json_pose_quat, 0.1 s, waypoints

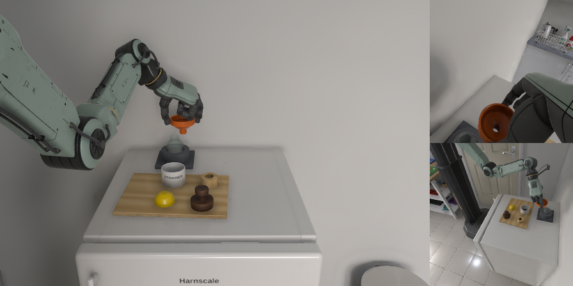R 808 -111 166, 33 9 -94, 28 -96 0, 46, tips 19 12 149, 20 101 150, 8 54 76, -13 51 67. Camera -272 -370 551, 91 14 -39, 15 -99 0
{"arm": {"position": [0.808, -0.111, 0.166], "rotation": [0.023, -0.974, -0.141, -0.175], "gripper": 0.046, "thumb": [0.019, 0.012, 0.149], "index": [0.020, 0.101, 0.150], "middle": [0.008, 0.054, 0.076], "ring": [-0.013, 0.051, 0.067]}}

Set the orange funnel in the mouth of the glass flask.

{"arm": {"position": [0.839, -0.081, 0.156], "rotation": [0.022, -0.974, -0.140, -0.177], "gripper": 0.031, "thumb": [0.020, 0.022, 0.148], "index": [0.020, 0.091, 0.149], "middle": [0.008, 0.053, 0.076]}}
